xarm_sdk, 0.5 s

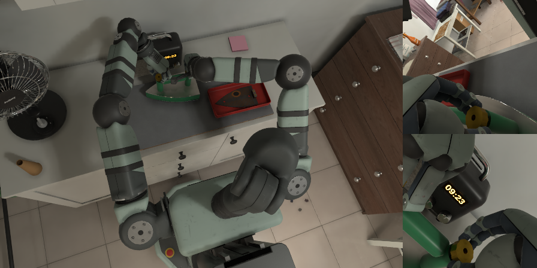R 542 -65 146, 1 -1 -100, 99 -12 1, 22, tips 13 21 104, 20 57 105, 5 55 104, -8 37 47. L 549 47 146, -1 -1 -100, 69 72 -1, 21, tips 12 -22 104, 20 -56 106, 5 -56 105, -8 -36 47. Base. Camera 41 135 1016, 28 -18 -94, -30 -95 10
right.set_servo_cartesian([541.8, -65.0, 145.6, 179.6, 0.6, 83.2])
right.set_gripper_position(232)
right.move_thumb(13.3, 21.2, 104.4)
right.move_index(20.1, 56.6, 105.1)
right.move_middle(5.4, 55.0, 104.4)
right.move_ring(-8.4, 36.6, 46.9)
left.set_servo_cartesian([548.5, 47.1, 146.2, -179.6, 0.0, 136.5])
left.set_gripper_position(221)
left.move_thumb(11.9, -22.3, 104.3)
left.move_index(20.4, -55.5, 105.9)
left.move_middle(5.2, -56.2, 105.0)
left.move_ring(-8.1, -35.8, 47.0)
base.move(0.0, 0.0, 0.0)

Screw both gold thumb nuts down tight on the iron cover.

right.set_servo_cartesian([542.7, -63.5, 145.5, 180.6, 0.7, 139.7])
right.set_gripper_position(306)
right.move_thumb(13.4, 17.3, 104.5)
right.move_index(19.9, 60.7, 105.2)
right.move_middle(5.4, 60.2, 104.7)
right.move_ring(-8.4, 36.7, 46.9)
left.set_servo_cartesian([548.2, 46.2, 146.9, -179.7, -0.4, 193.3])
left.set_gripper_position(312)
left.move_thumb(12.8, -16.9, 104.5)
left.move_index(20.6, -61.9, 106.0)
left.move_middle(5.3, -61.6, 105.1)
left.move_ring(-8.1, -35.8, 46.9)
base.move(0.1, 0.0, 0.0)
